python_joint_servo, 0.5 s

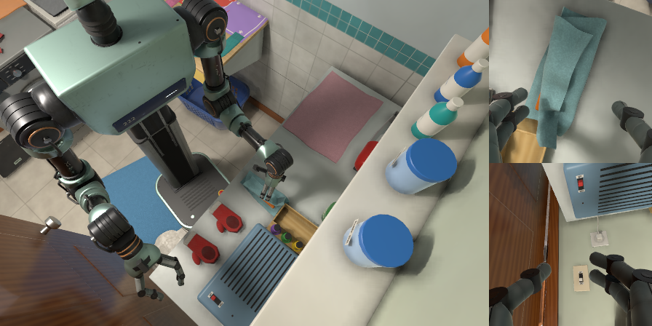R joints -4 12 137 7 -83 -81, 511 -261 1211, 77 0 -64, 0 100 0, 45, tips 0 -32 145, 12 31 146, -12 30 146. L joints 2 -3 95 0 -98 -64, 430 212 946, 0 -4 -100, -43 90 -3, 100, tips 0 59 145, 12 -58 146, -12 -58 147. Torso joints 938. Base. Camera 617 -85 2033, -28 24 -93, 65 76 0
right.servo_j([-0.064, 0.207, 2.391, 0.123, -1.444, -1.419])
right.gripper.move(0.045)
right.move_thumb(0.000, -0.032, 0.145)
right.move_index(0.012, 0.031, 0.146)
right.move_middle(-0.012, 0.030, 0.146)
left.servo_j([0.040, -0.049, 1.662, -0.008, -1.705, -1.124])
left.gripper.move(0.100)
left.move_thumb(0.000, 0.059, 0.145)
left.move_index(0.012, -0.058, 0.146)
left.move_middle(-0.012, -0.058, 0.147)
torso.move(0.938)
base.move(0.000, 0.000, 0.000)

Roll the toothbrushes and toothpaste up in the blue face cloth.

right.move_index(0.012, 0.031, 0.147)
right.move_middle(-0.012, 0.031, 0.146)
left.servo_j([0.047, -0.091, 1.535, -0.083, -1.585, -1.378])
